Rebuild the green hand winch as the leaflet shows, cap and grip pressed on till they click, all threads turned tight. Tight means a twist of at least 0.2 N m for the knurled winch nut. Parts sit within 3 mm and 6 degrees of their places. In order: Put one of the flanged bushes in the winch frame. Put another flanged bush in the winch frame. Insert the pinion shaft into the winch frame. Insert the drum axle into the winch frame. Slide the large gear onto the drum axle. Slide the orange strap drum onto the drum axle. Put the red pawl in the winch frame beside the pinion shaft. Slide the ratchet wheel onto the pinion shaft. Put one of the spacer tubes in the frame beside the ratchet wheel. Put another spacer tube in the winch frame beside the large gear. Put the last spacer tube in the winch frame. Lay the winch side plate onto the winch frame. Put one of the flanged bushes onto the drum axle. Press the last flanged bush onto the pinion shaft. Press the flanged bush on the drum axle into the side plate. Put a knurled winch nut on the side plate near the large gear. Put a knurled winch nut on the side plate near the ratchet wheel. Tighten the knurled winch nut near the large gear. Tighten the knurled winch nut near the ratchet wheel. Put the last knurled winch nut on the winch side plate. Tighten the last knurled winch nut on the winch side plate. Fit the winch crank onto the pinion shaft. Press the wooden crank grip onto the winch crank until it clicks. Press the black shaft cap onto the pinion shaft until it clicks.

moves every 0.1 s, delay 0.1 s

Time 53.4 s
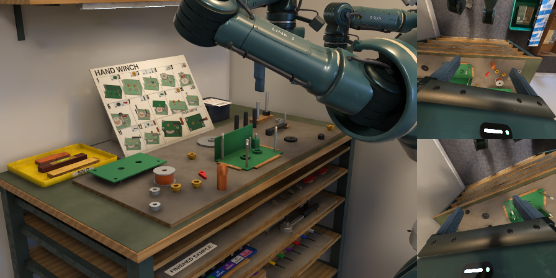C519 R589566560499600500423500437110e660521583 L540548495500600501423500436110e499505433

hold
B505502504
B517505514
B531510527
B542515538
B547517542
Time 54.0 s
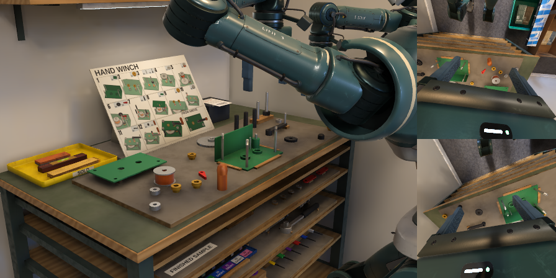C519 R571566564499600500428499431110e640521592 L527548495500600501428500431110e490505430

B546516540
B538513532
B524509521
hold
hold
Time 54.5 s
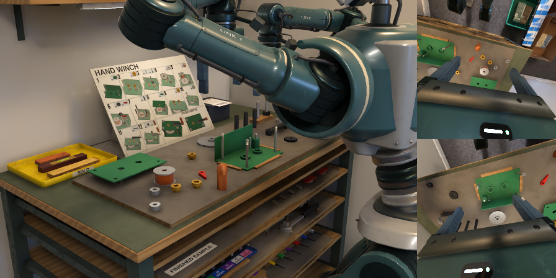C519 R544566568500600500435500424110e610521602 L507548494500600501435501424110e478505426

hold
hold
hold
hold
hold
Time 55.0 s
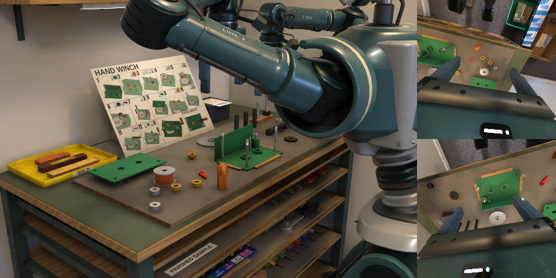C519 R546566567499600500435500424110e612521602 L509548494500600501435500424110e479505426

hold
hold
R500503500 L500503500
R500509500e500509500 L500509500e500509500
R500515500e500516500 L500515500e500516500
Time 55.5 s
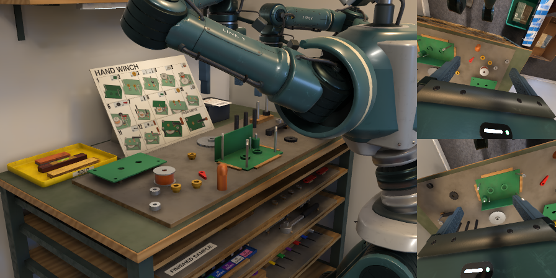C519 R545568567499600500435500424110e611523602 L509550494500600501435500424110e479507426

R500515500e500516500 L500514500e501516500
R500508500e500509500 L500508500e501509500
L500503500
R500500500
hold
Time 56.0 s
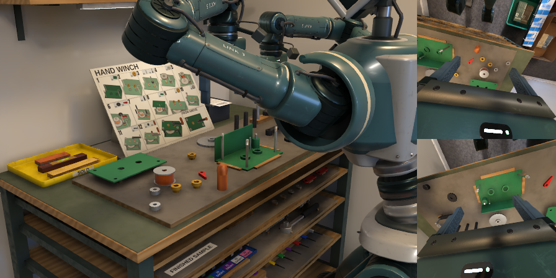C519 R546572567499600500435500424110e611527602 L509554494500600501435500424110e479511426

hold
hold
R486508498500502500460 L493512502500498500460
R469516496500504500460 L485526504500496500460
R455524494500506499460 L478539506500495500460
R448527493500507500460 L475545506500494500460
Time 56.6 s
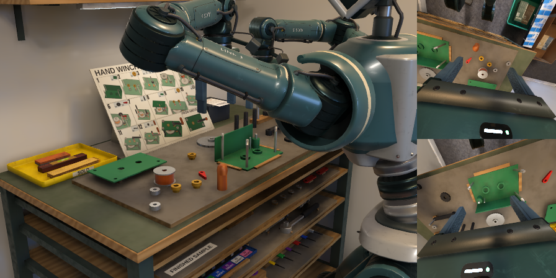C519 R534579566500600500431500428091e600529600 L503564496500600500439500421091e477517426

R445529493501507500460 L474548507500493500460e493520499
R444530493501507500460 L473548508500493500460e494518502
R443529492501507501500 L473547508500493500500e494519504
R443529492500507501500 L473547507500493501500e494520504
R445531493500507501500 L473547507500493501500e495518508
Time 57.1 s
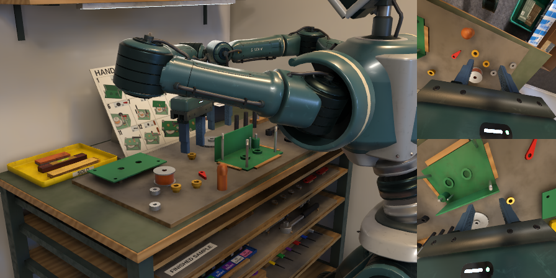C519 R503594562501600500422501438046e573537586 L488591500500600500450500413046e473528427

R450532494501507501500 L474546508500494500500
R468527496 L482536505501496500500
R486521498500502501500 L492524502501498501500
R497512500 L498510501500499501500
R499504501500500501500
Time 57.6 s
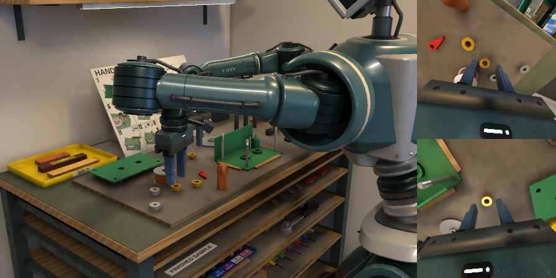C519 R488608560501600500417500444042e561545574 L480608503500600500457500410042e471535430

hold
L500500500
R501500500
R500504500
R500508500501500501500
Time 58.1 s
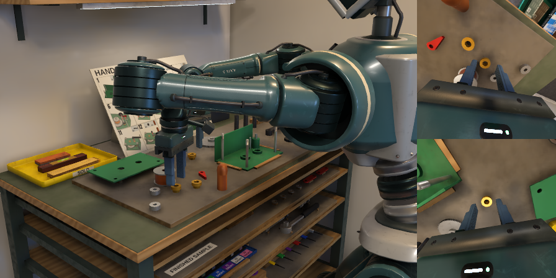C519 R488608560500600500417500444042e561545575 L480608503500600500457500410042e471535430

R500510499
R500510500500500500500
R500508500
R500504500
R500502500
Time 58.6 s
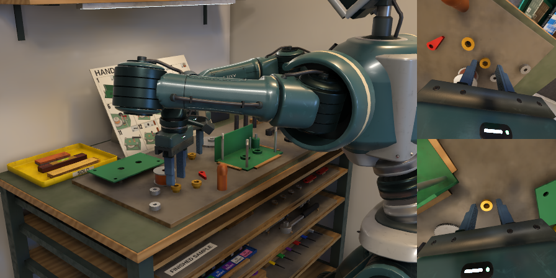C519 R488613560500600500417500444042e561548574 L480608503500600500457500410042e471535430

R500501500500500500460
R500500500500500500460
R500499500500500500460
hold
R500500500
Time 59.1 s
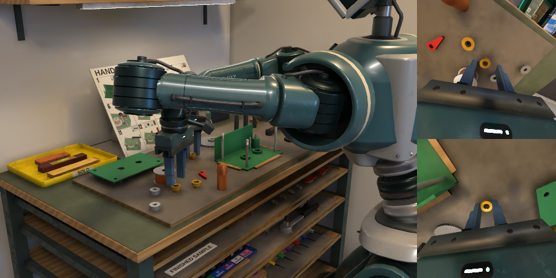C519 R488613560500600500417500444024e561548574 L480608503500600500457500410042e471535430

hold
R500498500
R502486500
R506473501
R519465504
R532464506
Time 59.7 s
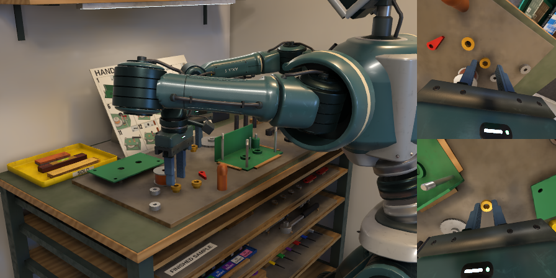C519 R492603560499600501417500444024e564542579 L480608503500600500457500410042e471535430

R542468509
R547474509
R551485510
R553496510e543494526
R553509510e544500523
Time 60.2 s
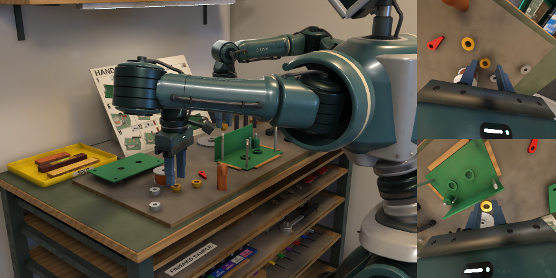C519 R518591566499600501418499443024e587535595 L480608503500600500457500410042e471535430

R550519510499500499500e544507520
R542528508e535513514
R533533506e528515510
R519529503500500499500e515511505
R507520501e503509501
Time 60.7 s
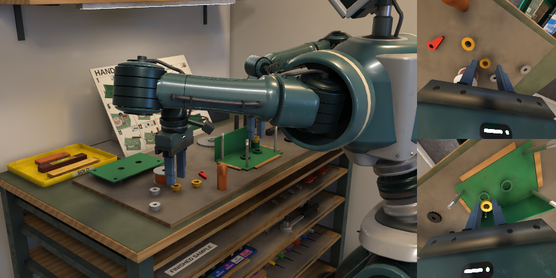C519 R538606569499600500417500444024e604540602 L480608503500600500457500410042e471535430

R501510500
hold
hold
R499500500
R499501500501500501500
R500502500506500504500
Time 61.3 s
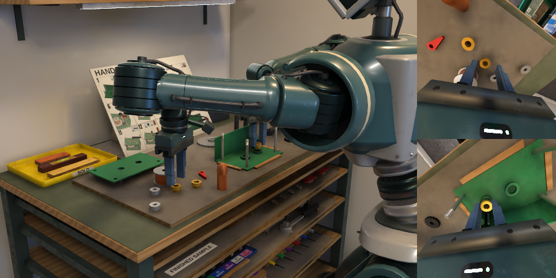C519 R538608569499600501417500444024e604542602 L480608503500600500457500410042e471535430

R501503500510500506500
R500502499507500505500
R499502499
R500503500497500498500
R500503500495500496500
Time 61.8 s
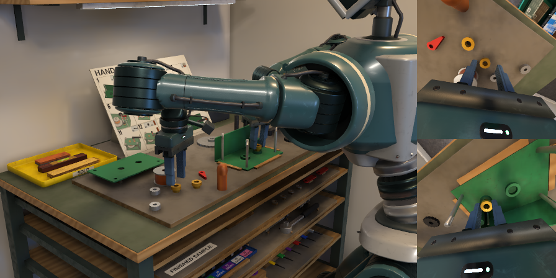C519 R538610569494599509417500444024e604542602 L480608503500600500457500410042e471535430

R500503500494500496500
R499503500493500496500
R500504500
R500505500
hold
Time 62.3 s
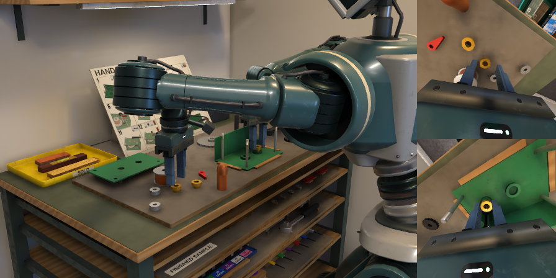C519 R538610569499600501417500444024e604543602 L480607503500600500457500410042e471535430

hold
R500502500
R500500500499500499510
R500500500499500499508
R500500500500500500500
hold
R500499500
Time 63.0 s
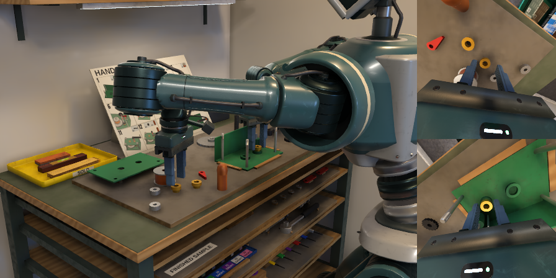C519 R538610569500600500417500444032e604543602 L480608503500600500457500410042e471535430

R500495500
R500491500500500500483
hold
hold
hold
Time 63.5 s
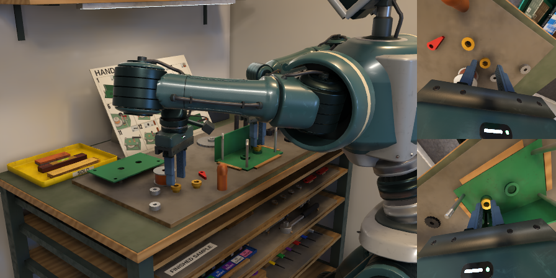C519 R538608569500600500417500444015e604542602 L480608503500600500457500410042e471535430

hold
R499503500
R499506500
R500508500
R501510500
R501514500
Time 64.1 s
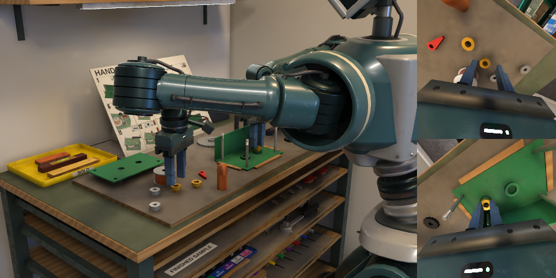C519 R538609569499600501417500444015e604543602 L480607503500600500457500410042e471535430

R501516500
R501518500
R501520500
R501521500
hold
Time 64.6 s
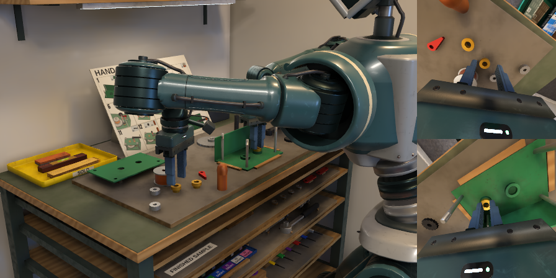C519 R538610569499600501417499444015e604543602 L480607502500600500457500410042e471535430

hold
L497505504
L497509506
L498511505500500499500
R501519500 L498511502
R501509500 L498508501
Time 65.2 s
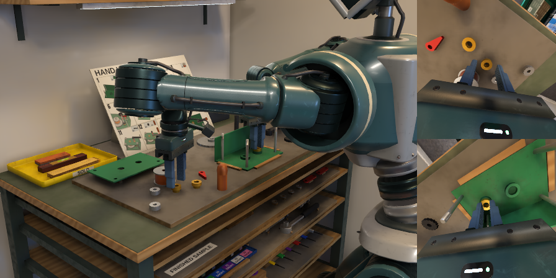C519 R538610569499600501417499444015e604543602 L480611504500600500457500410042e471537432

R501499500 L498505501500500500460
R501497500500500499500 L499502501500500500460
R500497500 L500500500500500500463
hold
hold
